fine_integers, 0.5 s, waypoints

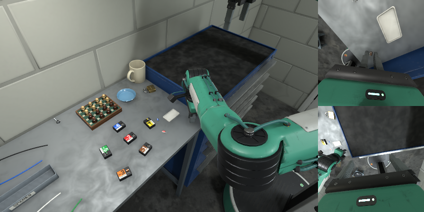R 568 108 1243, 0 0 -100, 0 -100 0, 110. L 524 358 918, -4 -4 -100, 77 -64 0, 16. Camera 260 849 1545, 47 -51 -72, -72 -70 3
56802,10773,124259,31398,2,-27,11000,52393,35835,91824,28296,13183,-784,1596

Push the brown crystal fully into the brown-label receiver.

56819,10807,124238,31406,2,-14,11000,52884,36467,92529,24941,11624,-8412,1596
